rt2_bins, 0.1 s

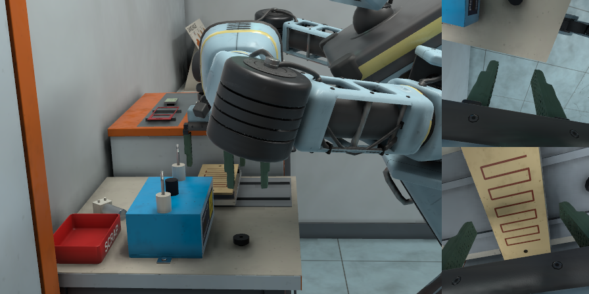R 442 -197 876, 0 0 -100, 100 1 0, 106. L 351 162 953, 0 -1 -100, -100 -1 0, 43. Base. Camera 291 1144 1290, 10 -96 -27, -100 -9 -4

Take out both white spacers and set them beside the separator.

0 128 128 146 128 128 128 9 143 124 134 128 128 128 155 128 128 128
